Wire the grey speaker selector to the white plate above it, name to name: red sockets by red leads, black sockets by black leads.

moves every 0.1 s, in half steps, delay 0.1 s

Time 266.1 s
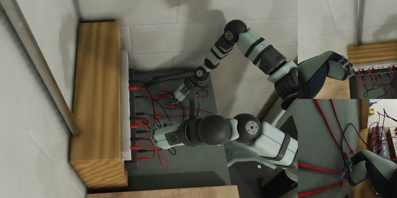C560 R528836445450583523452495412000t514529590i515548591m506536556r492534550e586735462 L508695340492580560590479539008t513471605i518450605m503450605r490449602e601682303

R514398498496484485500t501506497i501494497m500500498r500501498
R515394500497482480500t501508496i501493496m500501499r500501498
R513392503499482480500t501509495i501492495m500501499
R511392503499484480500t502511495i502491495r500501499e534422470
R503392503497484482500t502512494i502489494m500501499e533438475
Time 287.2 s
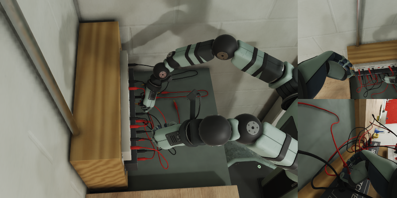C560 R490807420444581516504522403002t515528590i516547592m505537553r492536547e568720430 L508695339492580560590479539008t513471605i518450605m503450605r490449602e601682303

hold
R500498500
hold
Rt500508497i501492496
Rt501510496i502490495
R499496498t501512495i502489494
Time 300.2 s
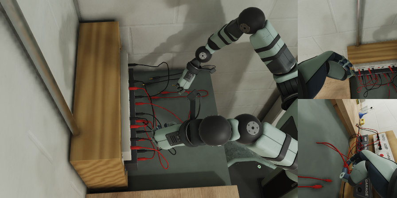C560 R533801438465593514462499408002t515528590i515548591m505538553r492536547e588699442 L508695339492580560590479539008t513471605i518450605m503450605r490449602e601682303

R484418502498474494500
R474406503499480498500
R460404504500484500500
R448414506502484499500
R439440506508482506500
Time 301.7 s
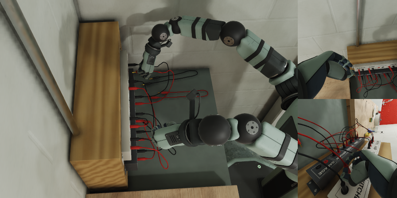C560 R488776443444581515505522403000t513530589i518548591m505538553r492536547e575715441 L508695340492580560590479539008t513471605i518450605m503450605r490449602e601682303

Rt502507497i500492496r500501499
R503498497t502506498i500493497
hold
hold
hold
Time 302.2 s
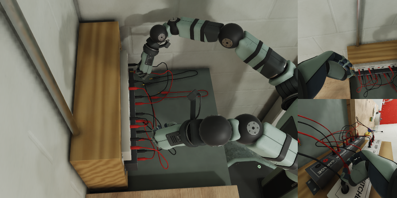C560 R487776443444581516505522403001t514529590i516548592m505538553r492537546e574718441 L508695339492580560590479539008t513471605i518450605m503450605r490449602e601682303

hold
hold
hold
hold
hold
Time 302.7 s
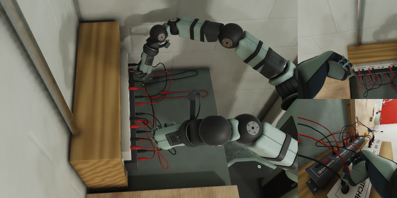C560 R487776443444581516505522403001t514529590i516548592m505538553r492537546e574717441 L508695339492580560590479539008t513471605i518450605m503450605r490449602e601682303

hold
hold
hold
hold
hold
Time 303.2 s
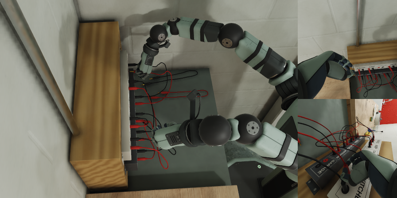C560 R487776443444581516505522403001t514529590i516548592m505538553r492537546e574717441 L508695339492580560590479539008t513471605i518450605m503450605r490449602e601682303

hold
R504490493501500489500
R506484492503500479500
R507488496502500483500
hold
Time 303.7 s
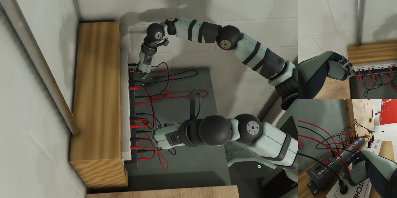C560 R487774442452586517507523403001t514529591i516548592m505538553r492537546e573721442 L508695339492580560590479539008t513471605i518450605m503450605r490449602e601682303

hold
hold
hold
hold
R505498495
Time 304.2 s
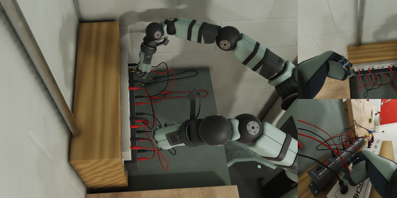C560 R488774442453587516507522403001t514529591i516548592m505538553r492537546e573722442 L508695339492580560590479539008t513471605i518450605m503450605r490449602e601682303

hold
hold
R507498496
hold
hold
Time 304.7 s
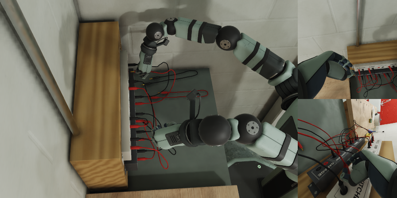C560 R488774442453587516507522403001t514529591i516548592m505538553r492537546e573721442 L508695339492580560590479539008t513471605i518450605m503450605r490449602e601682303

R503498497
hold
R501498498
R498496499
R493496498
R493498498
R493498498
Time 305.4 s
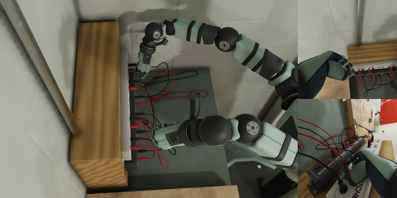C560 R486774442453587516507522403001t514529591i516548592m505538553r492537546e572723442 L508695339492580560590479539008t513471605i518450605m503450605r490449602e601682303

R495498497
hold
hold
hold
hold
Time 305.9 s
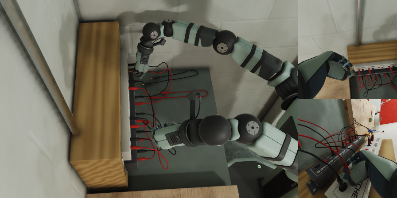C560 R485774442453587516507522403001t514529591i516548592m505538553r492537546e571727441 L508695339492580560590479539008t513471605i518450605m503450605r490449602e601682303

R503496495499500513500
R502494493498500523500
R503492495498500517500t501508497i501492496
R501494496t501509496i501491495
R497498495501500502500t502511495i502490494
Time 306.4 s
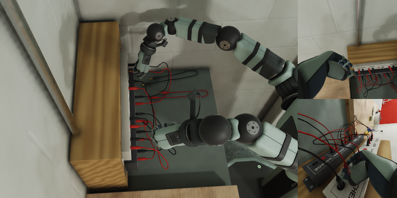C560 R484773442444581516505522403002t514528591i516548592m505538553r492537546e573721441 L508695339492580560590479539008t513471605i518450605m503450605r490449602e601682303

R493498496t502512494i502488493
R493498496t502513493i502487492
R497500495t501515492i499487491
R500498494
Rt501511494i500489493
